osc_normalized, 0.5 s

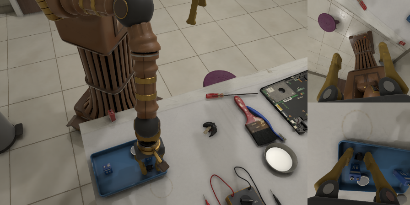R 469 -473 22, 13 -16 -98, -77 -64 0, 31. L 430 -22 324, 0 0 -100, 0 -100 0, 100. Camera 595 -742 792, -24 54 -81, 91 42 1

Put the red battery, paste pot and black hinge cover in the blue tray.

[-0.085, 0.047, 0.319, 0.000, 0.000, 0.000, 0.39, 0.000, 0.000, 0.000, 0.000, 0.000, 0.000, -1.00]
